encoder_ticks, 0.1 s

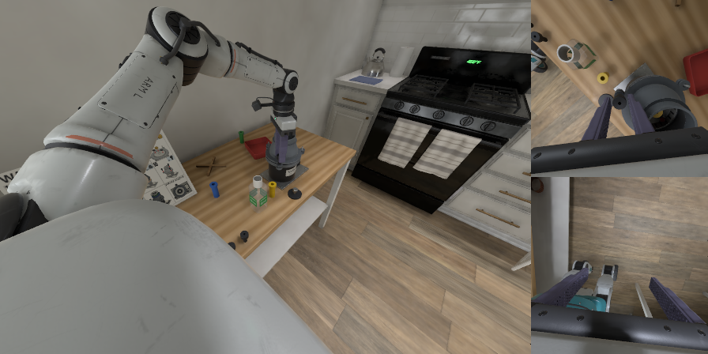R joints 139 52 -103 121 -51 97 -111, 313 -202 355, 0 0 -100, 0 -100 0, 128. L joints -60 143 29 62 134 -69 153, 565 413 170, 0 0 -100, 52 86 0, 35. Torso joints 368. Base. Head 45 42. Camera 129 59 563, 53 52 -67, 71 -71 0
3628,2637,875,3430,1464,3151,780,128,1365,3678,2376,2757,3568,1264,3786,35,368,0,0,2048,2558,2525

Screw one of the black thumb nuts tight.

3628,2637,875,3430,1464,3151,780,128,1369,3681,2366,2761,3575,1268,3841,35,367,0,0,2048,2558,2525
